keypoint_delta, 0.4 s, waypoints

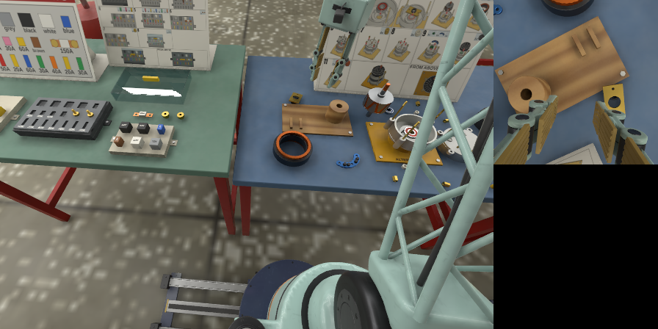R 272 500 678, -5 99 -14, -77 5 64, 54. Base. Camera 1443, 0 85 53, 100 0 0

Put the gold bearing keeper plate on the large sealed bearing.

R431578551509499506489496475
